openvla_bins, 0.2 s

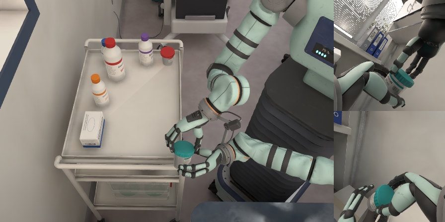R 46 101 793, -11 85 52, -99 -4 -14, 50, tips 12 6 104, 17 69 105, 3 70 105. L 45 134 813, -99 -8 8, 11 -51 85, 64, tips 13 -1 105, 18 -78 105, 4 -78 105. Camera 1711, 0 -58 -82

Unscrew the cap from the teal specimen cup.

128 128 128 128 128 128 114 128 128 128 128 128 128 128 128 128 128 128 128 128 128 128 178 128 125 128 128 132 128 128 132 128
